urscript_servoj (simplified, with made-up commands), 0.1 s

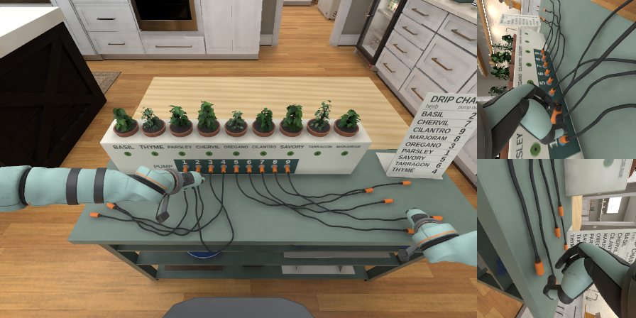R joints 46 88 -97 110 17 -70 101, 363 -537 813, -2 -64 -77, 100 -3 0, 8, tips 15 25 91, 15 54 92, 5 37 62. L joints 64 59 -86 115 33 -51 40, 482 147 870, 46 26 -85, -43 90 4, 2, tips 15 -29 90, 15 -49 91, 6 -38 52. Torso joints 287. Base. Head 0 45. Camera 116 -1 1412, 65 0 -76, 0 -100 0
right: servoj([0.8069, 1.5288, -1.6891, 1.9209, 0.3033, -1.2203, 1.7678])
right: rq_move(229)
right: set_thumb([0.015, 0.025, 0.091])
right: set_index([0.015, 0.054, 0.092])
right: set_middle([0.005, 0.037, 0.062])
left: servoj([1.1166, 1.0248, -1.5003, 2.0055, 0.5757, -0.8954, 0.7017])
left: rq_move(247)
left: set_thumb([0.015, -0.029, 0.090])
left: set_index([0.015, -0.049, 0.091])
left: set_middle([0.006, -0.038, 0.052])
set_torso([0.287])
set_base([0.000, 0.000, 0.0000])
set_head([-0.0001, 0.7780])

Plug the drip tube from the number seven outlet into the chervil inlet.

right: servoj([0.8081, 1.5309, -1.6883, 1.9228, 0.3032, -1.2205, 1.7664])
right: rq_move(228)
right: set_thumb([0.016, 0.025, 0.090])
right: set_middle([0.005, 0.037, 0.063])
left: servoj([1.2345, 0.9311, -1.5516, 1.9115, 0.6826, -0.7711, 0.5560])
left: rq_move(255)
left: set_thumb([0.017, -0.044, 0.081])
left: set_index([0.019, -0.033, 0.081])
set_base([0.000, 0.000, 0.0001])
